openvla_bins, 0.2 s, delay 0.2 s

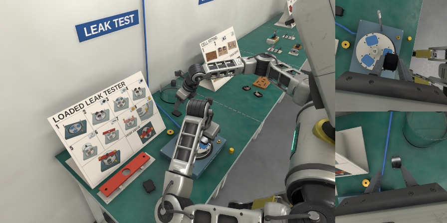R 58 -36 1011, -30 60 74, 58 -51 64, 54. L 145 99 786, 26 50 82, 76 41 -50, 37. Base. Camera 708, 1 -77 -64

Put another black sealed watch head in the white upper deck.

127 138 141 128 130 130 125 128 129 131 128 128 128 3 128 128 128
